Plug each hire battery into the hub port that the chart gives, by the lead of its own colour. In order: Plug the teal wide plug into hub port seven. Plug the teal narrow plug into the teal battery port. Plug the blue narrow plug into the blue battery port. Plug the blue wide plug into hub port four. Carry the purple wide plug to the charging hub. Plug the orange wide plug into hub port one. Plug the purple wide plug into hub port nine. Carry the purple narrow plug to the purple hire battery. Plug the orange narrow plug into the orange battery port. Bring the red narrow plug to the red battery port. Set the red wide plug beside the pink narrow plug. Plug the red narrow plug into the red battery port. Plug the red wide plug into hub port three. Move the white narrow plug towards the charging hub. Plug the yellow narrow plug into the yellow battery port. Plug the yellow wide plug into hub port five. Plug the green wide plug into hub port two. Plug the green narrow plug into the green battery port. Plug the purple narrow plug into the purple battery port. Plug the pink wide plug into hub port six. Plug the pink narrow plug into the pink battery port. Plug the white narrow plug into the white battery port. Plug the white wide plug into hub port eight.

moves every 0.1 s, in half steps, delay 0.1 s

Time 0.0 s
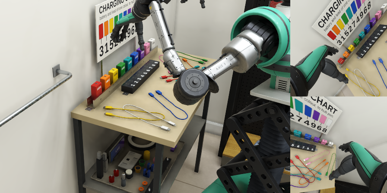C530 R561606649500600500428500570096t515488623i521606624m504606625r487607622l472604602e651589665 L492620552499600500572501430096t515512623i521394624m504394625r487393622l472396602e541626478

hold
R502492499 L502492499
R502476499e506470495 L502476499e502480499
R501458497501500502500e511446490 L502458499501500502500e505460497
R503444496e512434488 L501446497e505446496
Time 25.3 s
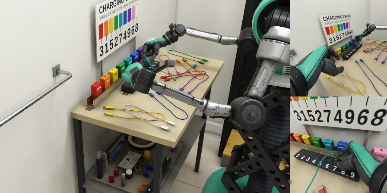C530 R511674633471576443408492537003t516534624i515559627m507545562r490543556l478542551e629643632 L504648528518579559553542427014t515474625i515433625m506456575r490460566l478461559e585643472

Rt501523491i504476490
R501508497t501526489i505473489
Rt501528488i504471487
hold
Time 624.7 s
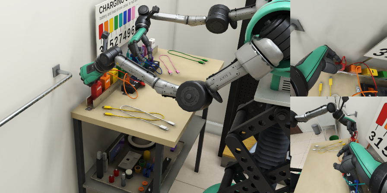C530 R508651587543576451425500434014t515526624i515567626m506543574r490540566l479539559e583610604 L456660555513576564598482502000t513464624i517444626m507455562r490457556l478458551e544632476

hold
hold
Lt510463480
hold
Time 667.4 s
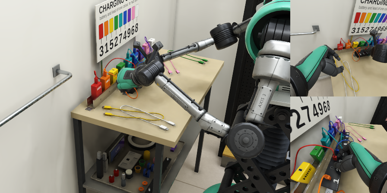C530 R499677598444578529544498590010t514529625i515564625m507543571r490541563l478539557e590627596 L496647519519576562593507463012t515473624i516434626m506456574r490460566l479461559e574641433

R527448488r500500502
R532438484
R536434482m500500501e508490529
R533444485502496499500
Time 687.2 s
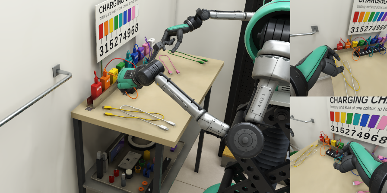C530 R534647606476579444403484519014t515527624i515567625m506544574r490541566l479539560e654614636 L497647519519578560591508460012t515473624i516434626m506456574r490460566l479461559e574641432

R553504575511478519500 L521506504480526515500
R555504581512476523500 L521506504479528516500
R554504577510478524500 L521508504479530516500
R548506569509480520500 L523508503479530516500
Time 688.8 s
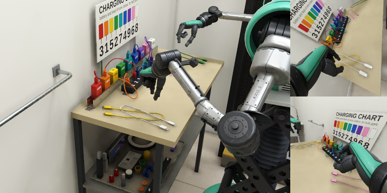C530 R552649633469579446410458491014t515526624i515567625m506544574r490541566l479539560e664617631 L515656519489599504527507404012t515473624i516434626m506456574r490460566l479461559e565628422

L526512499492528526500
L526512499492530526500
L525512498495530524500
L525512498500528524500
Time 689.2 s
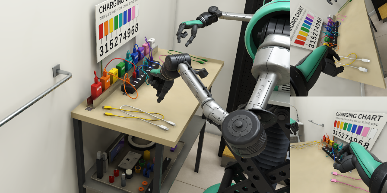C530 R552649633469579446410458490014t515526624i515567625m506544574r490541566l479539560e664617631 L520658519471596503505504400012t515473624i516434626m506456574r490460566l479461559e567625418

L524512496502528525500
L524510496507528525500
L524512496507530525500
L524512496507530525500
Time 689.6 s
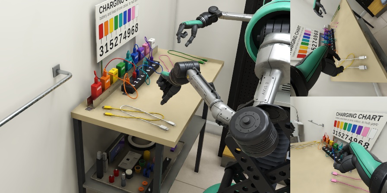C530 R552649633469579446410458490014t515526624i515567625m506544574r490541566l479539560e664617631 L524660519455589512483504402012t515473624i516434626m506456574r490460566l479461559e571619412

L524512496507528525500
L524514496509528525500
L524514494507530525500
L522514495506530524500
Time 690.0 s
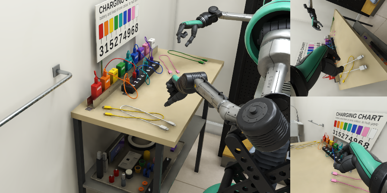C530 R552649633469579446410458491014t515526624i515567625m506544574r490541566l479539560e664617631 L529663519443578527462504408012t515473624i516434626m506456574r490460566l479461559e572609406

L518520496507526521500
L514530496505522517500
L509540496506516513500
L505544498504512509500
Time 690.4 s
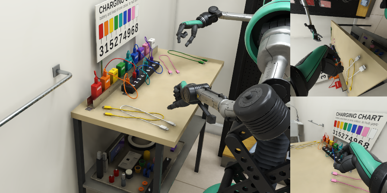C530 R552649633469579446410458491014t515526624i515567625m506544574r490541566l479539560e664617631 L533667518438567541444500417012t515473624i516434626m506456574r490460566l479461559e568600405

L502538499502506505500
L500526500502504504500
L500514500
hold
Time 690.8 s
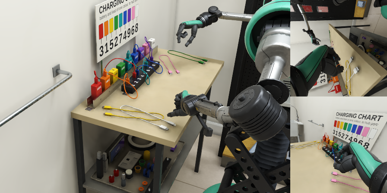C530 R552649633469579446410458490014t515526624i515567625m506544574r490541566l479539560e664617631 L533675518437563547440499420012t515473624i516434626m506456574r490460566l479461559e566602406

L502500499
hold
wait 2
L501508502
L501518502503498501500
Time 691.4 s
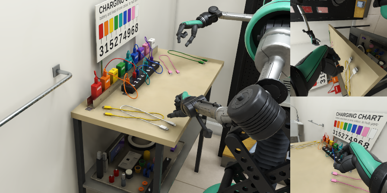C530 R552649633469579446410458490014t515526624i515567625m506544574r490541566l479539560e664617631 L533675518438563547440499420012t515473624i516434626m506456574r490460566l479461559e566602406

L499528503503494503500
L500536504503492503500
L501534502
L501524502501498502500
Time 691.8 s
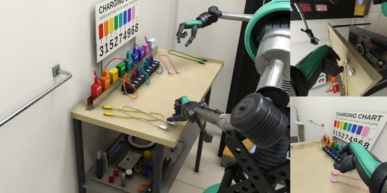C530 R552649633469579446410458490014t515526624i515567625m506544574r490541566l479539560e664617631 L533681519435561546442500418012t515473624i516434626m506456574r490460566l479461559e569609407

L498518501
L500516500
L498510501
L500508500
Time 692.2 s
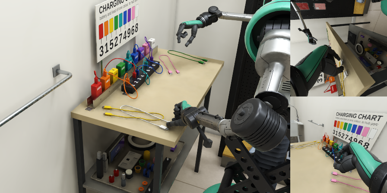C530 R552649633469579446410458491014t515526624i515567625m506544574r490541566l479539560e664617631 L533685519434560545443500418012t515473624i516434626m506456574r490460566l479461559e570612408

hold
hold
Lt500498501i500503500
Lt500496501i500506500
Lt501495500
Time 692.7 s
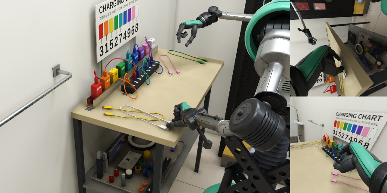C530 R552649633469579446410458490014t515526624i515567625m506544574r490541566l479539560e664617631 L533686519434560545443500418012t514472624i515434626m506456574r490460566l479461559e569612409

Lt501494500i501507500
Lt501494500i501507500
Lt500495500i501508500
Li501508499
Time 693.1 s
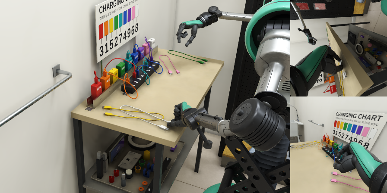C530 R552649633469579446410458491014t515526624i515567625m506544574r490541566l479539560e664617631 L533686519434560546443500418003t515467625i515440627m506456574r490460566l479461559e569612409

Lt501495498i502508497m500500499
Lt501490496i502512495m500500497r500500497l500500498
Ll501500497
L499500498t501489497i502512496m500500497r500500497
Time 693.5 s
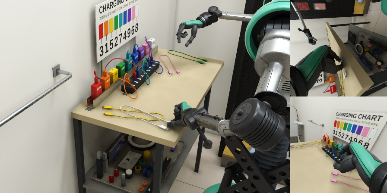C530 R552649633469579446410458491014t515526624i515567625m506544574r490541566l479539560e664617631 L533686519434560546443500418001t515466625i516442626m506456573r490460565l479461559e569612409

L499494498m500500497r500500497l501499497
L500486500m500500497r500500497
L500482500t501492498i501509498m500500497r500500497l500500498
L500482500t501494498i501507498m500500497r500499498l500500498
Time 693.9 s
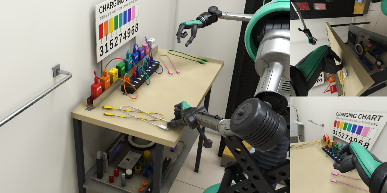C530 R552649633469579446410458491014t515526624i515567625m506544574r490541566l479539560e664617631 L533685519434560545443500418001t515466625i516443626m507456569r490460561l479460555e570611408

Ll500499499
L500502500m500500499l500499500
Lt501493498m500500501r500499501
L500502500
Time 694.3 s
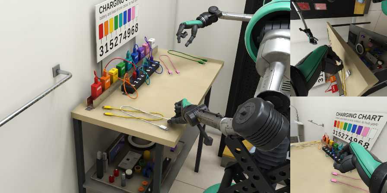C530 R552649633469579446410458491014t515526624i515567625m506544574r490541566l479539560e664617631 L533683519434560545443500418002t515466624i516443626m507456566r490459559l479460554e570611408

hold
hold
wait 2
Le497496499
Lt501492498e490494502
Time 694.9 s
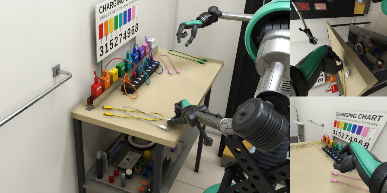C530 R552649633469579446410458491014t515526624i515567625m506544574r490541566l479539560e664617631 L533683519434560545443500418002t515466624i516443626m507456567r490458560l479459554e570611408

Le487490501
L498500501500498500500e490494502
Le495494498
hold
